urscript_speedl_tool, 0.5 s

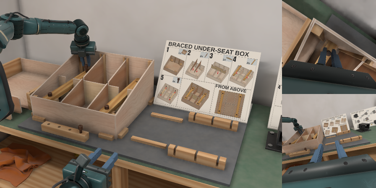R -90 541 724, 41 0 91, 91 0 -41, 40. L -261 569 1493, 2 93 37, 100 1 -7, 16. Base. Camera 723, 0 44 90, 100 -1 0

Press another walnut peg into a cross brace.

speedl(in_tool([0.000, 0.000, 0.000, 0.00, 0.00, 0.00]), a=5) # right
rq_move(163) # right
speedl(in_tool([-0.012, 0.001, 0.031, 0.00, 0.00, 0.00]), a=5) # left
rq_move(254) # left
set_base([0.000, 0.000, 0.000])
